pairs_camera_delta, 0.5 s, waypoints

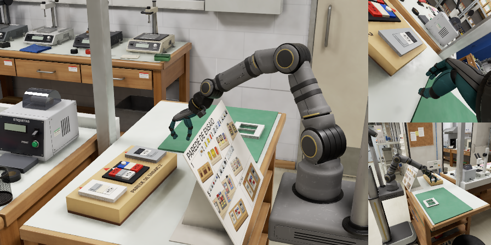R -10 50 1739, 0 92 38, -93 -14 33, 35, tips 12 15 104, 18 63 106, 3 63 105. Base. Camera 793, 0 -93 -38

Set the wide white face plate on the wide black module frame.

position x=+148 y=-37 z=+162 rotation rx=-0.2 ry=-1.1 rz=-0.9 grip=+1 thumb thumb_x=+0 thumb_y=+0 thumb_z=+0 index index_x=+0 index_y=+0 index_z=-1 middle middle_x=+0 middle_y=+0 middle_z=+0 | base forward=+0 left=+0 turn_left=+0.0
